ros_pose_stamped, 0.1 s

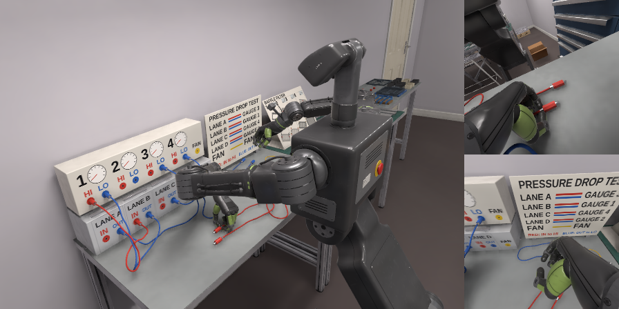R 475 -207 188, 12 57 -81, 94 -33 -9, 4, tips 17 33 107, 18 61 108, 6 43 74, -10 40 66, -22 39 59. L 395 129 -4, 0 31 -95, 100 -1 0, 0, tips 18 -36 106, 19 -56 108, 6 -44 74, -10 -40 66, -22 -39 59. Base. Camera -299 785 738, 62 -66 -42, -75 -66 -6
right_pose: {position: {x: 0.4749, y: -0.2073, z: 0.1884}, orientation: {x: -0.786, y: -0.537, z: -0.222, w: 0.212}}
right_gripper: {position: 0.0043}
right_thumb: {thumb_x: 0.0174, thumb_y: 0.0329, thumb_z: 0.1067}
right_index: {index_x: 0.0181, index_y: 0.0614, index_z: 0.1084}
right_middle: {middle_x: 0.0062, middle_y: 0.0430, middle_z: 0.0744}
right_ring: {ring_x: -0.0097, ring_y: 0.0399, ring_z: 0.0658}
right_little: {little_x: -0.0215, little_y: 0.0390, little_z: 0.0593}
left_pose: {position: {x: 0.3951, y: 0.1287, z: -0.0041}, orientation: {x: -0.701, y: -0.696, z: -0.113, w: 0.110}}
left_gripper: {position: 0.0000}
left_thumb: {thumb_x: 0.0180, thumb_y: -0.0356, thumb_z: 0.1063}
left_index: {index_x: 0.0187, index_y: -0.0558, index_z: 0.1080}
left_middle: {middle_x: 0.0064, middle_y: -0.0436, middle_z: 0.0743}
left_ring: {ring_x: -0.0098, ring_y: -0.0404, ring_z: 0.0656}
left_little: {little_x: -0.0217, little_y: -0.0390, little_z: 0.0593}
base: {forward: 0.0000, left: 0.0000, turn_left: 0.000}

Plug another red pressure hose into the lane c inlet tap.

right_pose: {position: {x: 0.4751, y: -0.2075, z: 0.1884}, orientation: {x: -0.786, y: -0.537, z: -0.222, w: 0.212}}
right_gripper: {position: 0.0044}
right_thumb: {thumb_x: 0.0173, thumb_y: 0.0327, thumb_z: 0.1067}
right_index: {index_x: 0.0180, index_y: 0.0613, index_z: 0.1084}
right_middle: {middle_x: 0.0061, middle_y: 0.0431, middle_z: 0.0746}
right_ring: {ring_x: -0.0098, ring_y: 0.0399, ring_z: 0.0658}
right_little: {little_x: -0.0214, little_y: 0.0390, little_z: 0.0591}
left_pose: {position: {x: 0.3954, y: 0.1287, z: -0.0059}, orientation: {x: -0.701, y: -0.695, z: -0.113, w: 0.110}}
left_thumb: {thumb_x: 0.0190, thumb_y: -0.0463, thumb_z: 0.0993}
left_index: {index_x: 0.0207, index_y: -0.0452, index_z: 0.1009}
left_middle: {middle_x: 0.0064, middle_y: -0.0437, middle_z: 0.0714}
left_ring: {ring_x: -0.0098, ring_y: -0.0404, ring_z: 0.0631}
left_little: {little_x: -0.0207, little_y: -0.0390, little_z: 0.0573}
